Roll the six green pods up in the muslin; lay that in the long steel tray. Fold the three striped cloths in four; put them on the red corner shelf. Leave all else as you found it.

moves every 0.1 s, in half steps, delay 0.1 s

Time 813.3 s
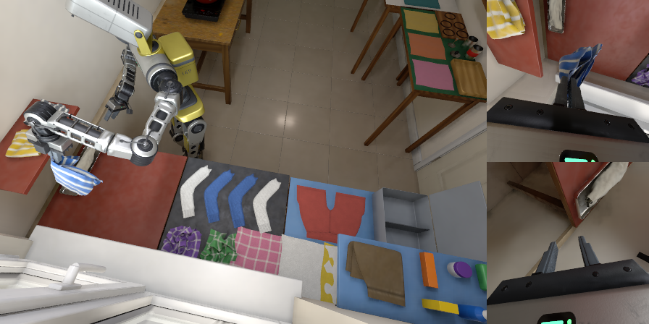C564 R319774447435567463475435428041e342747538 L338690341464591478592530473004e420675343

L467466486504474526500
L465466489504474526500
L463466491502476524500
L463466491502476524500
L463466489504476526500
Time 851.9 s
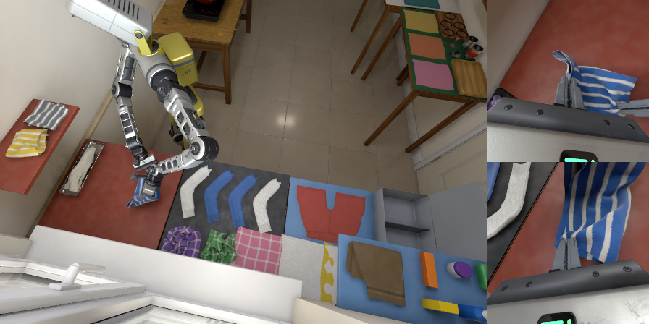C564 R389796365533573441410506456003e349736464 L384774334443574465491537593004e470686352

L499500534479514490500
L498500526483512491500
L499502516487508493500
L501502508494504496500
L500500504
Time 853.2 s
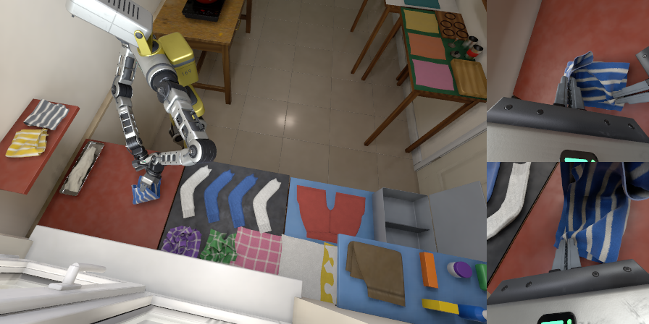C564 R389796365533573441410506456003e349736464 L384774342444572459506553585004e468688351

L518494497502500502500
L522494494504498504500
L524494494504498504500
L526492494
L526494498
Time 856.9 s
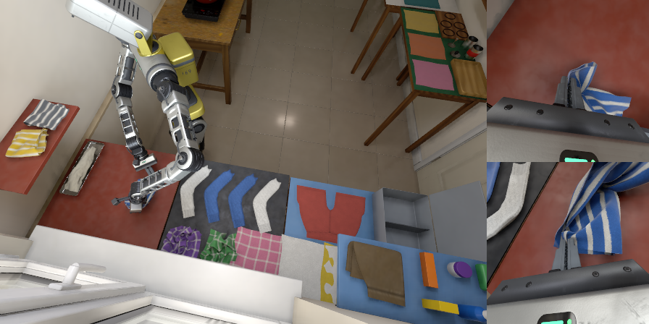C564 R389796365533573441410506456003e349736464 L373785322458590489479502598004e455697346

hold
hold
hold
L508502497506494498500
L518506495510490495500
L525508490512486493500
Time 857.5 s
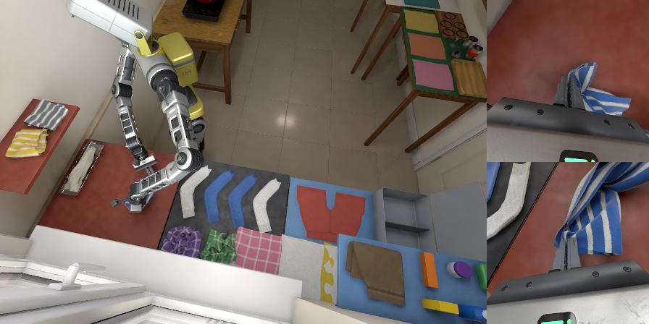C564 R389796365533573441410506456003e349736464 L374785322459590490477500597004e455697346

L531510488515480491500
L533510486517478489500
L533512488517480489500
L531514490517480489500
L527514490517480489500
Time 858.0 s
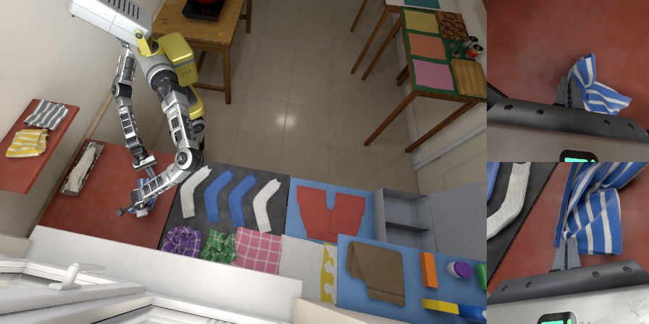C564 R389796365533573441410506456003e349736464 L382788319468595497460490591004e455697346

L525516490515482489500
L525516490515482487500
L525516490517480487500
L521516490515480489500
L518514493511484491500
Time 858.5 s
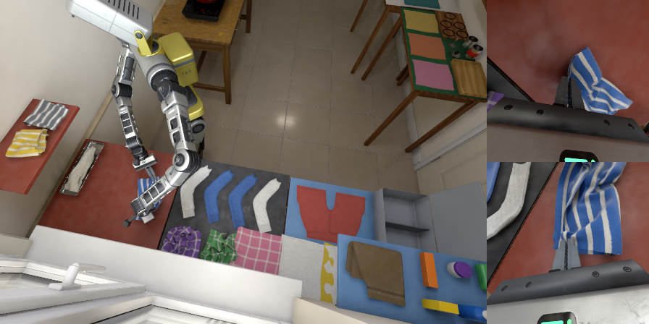C564 R389796365533573441410506456003e349736464 L389792316479597507442482579004e452700345

L512508495510490493500
L506504498
hold
L500500500
hold
L500500498500500500504
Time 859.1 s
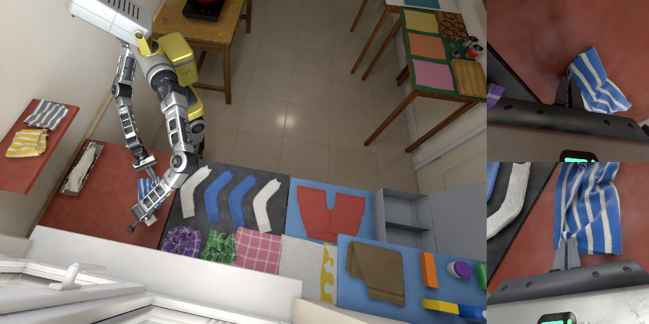C564 R389796365533573441410506456003e349736464 L392794315483598512435479573004e450701345

L500498498
L500498500500500500509
L502494500
R500498500 L502490500500500500506
R494488500e488492499 L502480498
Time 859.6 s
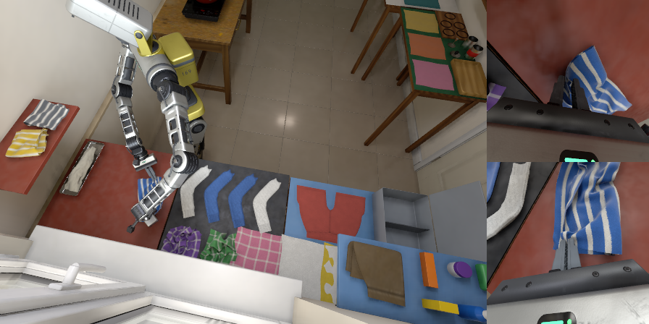C564 R389796365533573441410506456003e349736464 L392793315483598512435479573015e450701345

R488476501e478488500 L504468498500500500503
R480468501502502502500 L508462503498502498500
R476462504502504504500 L509462513496504496500
R470462506504506504500 L510470527491508493500
R466464506506510504500 L513482539487514491504
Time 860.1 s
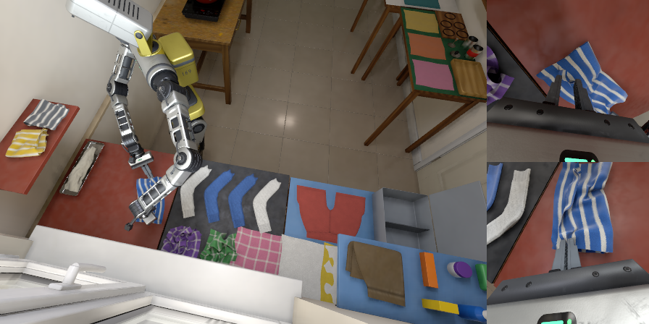C564 R385789365531574441409505458003e344734464 L394785316484598511435482574024e455697346

R464466507506510504500 L515488543485516491500
R464466507506510504500 L513488543485514491500
R465468509508510503500 L511490545485514489500
R464468507506510504500 L511490545487516489500
R465476509506510504500 L511494545491514493500
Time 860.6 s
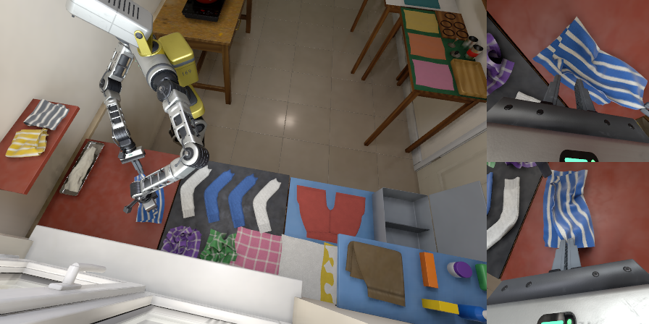C564 R376779368523579443406504467003e337729466 L397781327494600498445498584028e461692348

R465486509506510504500 L508498548494512494503
R465492509504508504500 L504502552498512496500
R465496511504508504500 L502506552500512498500
R467498510506510502500 L502506550500512500500
R467500510506510502500 L500506550500510500500
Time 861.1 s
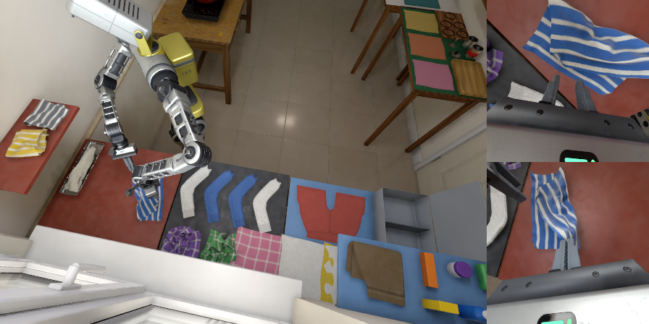C564 R366775370516583446403502476003e332726468 L399780341498600493456505590031e463691348

R465500511504510504500 L500506550500510498500
R465500511504510504500 L500506550500510498500
R467500508504510502500 L502506550500510500500
R467500510504508502500 L502506548502510500500
R473500508504506502500e488490505 L499504538502508500500
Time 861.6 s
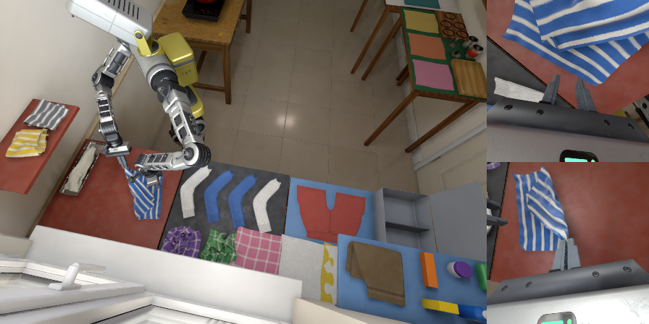C564 R356775373509585448401501485003e329725470 L399782355498600493465506594031e463692348

R482500505504504502500e492490501 L498502526500506500500
R492502503502504502500e496496500 L501502514
hold
R500500500
hold
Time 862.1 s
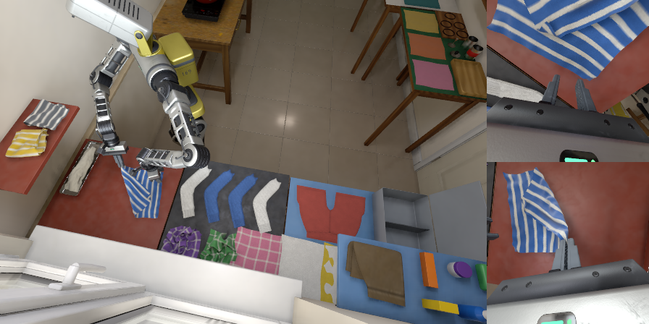C564 R352775374505587450401500489003e327724470 L399783361498600493470506595031e462694348

hold
hold
Re506508504
Re521530507
Re533548510
Re541552509
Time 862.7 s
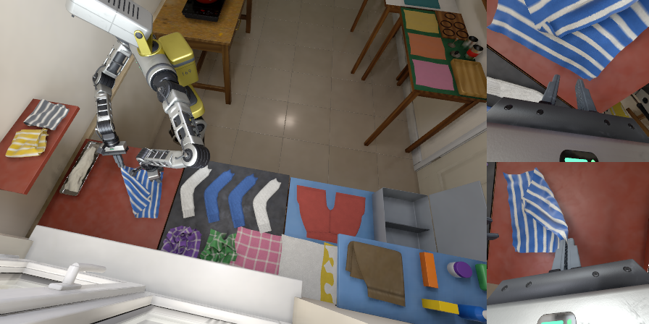C564 R352775374506587450401500489003e329727471 L399783361498600493470506595031e462693348

Re547548507
Re550544504
Re554540502
R500500500e556534500
Re546524499
